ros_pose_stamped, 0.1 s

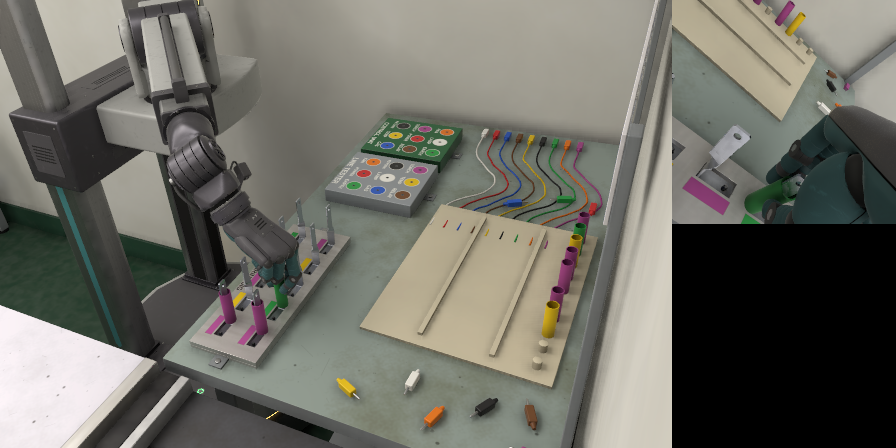R 504 -356 864, -1 -3 -100, 100 0 -1, 11, tips 14 33 122, 23 58 122, 7 60 123, -8 29 64, -17 31 57. Base. Camera 981 -986 1517, -41 71 -57, 89 45 -7
pose: {position: {x: 0.5035, y: -0.3560, z: 0.8642}, orientation: {x: 0.706, y: 0.708, z: -0.013, w: 0.009}}
gripper: {position: 0.0109}
thumb: {thumb_x: 0.0141, thumb_y: 0.0328, thumb_z: 0.1218}
index: {index_x: 0.0234, index_y: 0.0575, index_z: 0.1218}
middle: {middle_x: 0.0066, middle_y: 0.0600, middle_z: 0.1228}
ring: {ring_x: -0.0079, ring_y: 0.0289, ring_z: 0.0641}
little: {little_x: -0.0169, little_y: 0.0311, little_z: 0.0566}
base: {forward: 0.0000, left: 0.0000, turn_left: 0.000}

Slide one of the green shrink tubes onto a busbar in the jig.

pose: {position: {x: 0.5035, y: -0.3563, z: 0.8641}, orientation: {x: 0.706, y: 0.708, z: -0.013, w: 0.009}}
gripper: {position: 0.0000}
thumb: {thumb_x: 0.0160, thumb_y: 0.0419, thumb_z: 0.1188}
index: {index_x: 0.0229, index_y: 0.0545, index_z: 0.1208}
middle: {middle_x: 0.0064, middle_y: 0.0551, middle_z: 0.1209}
ring: {ring_x: -0.0083, ring_y: 0.0288, ring_z: 0.0630}
little: {little_x: -0.0162, little_y: 0.0311, little_z: 0.0576}
base: {forward: 0.0000, left: 0.0001, turn_left: 0.000}
